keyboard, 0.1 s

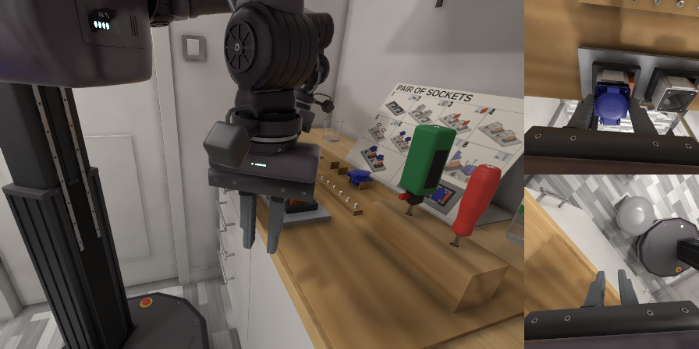R 8 201 257, 1 100 0, -97 1 26, 19. L 58 217 624, -26 96 -9, 31 0 -95, 50. Base. Camera 317, 2 41 91, 100 -5 0

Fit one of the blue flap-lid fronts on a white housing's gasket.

L> l1 x3
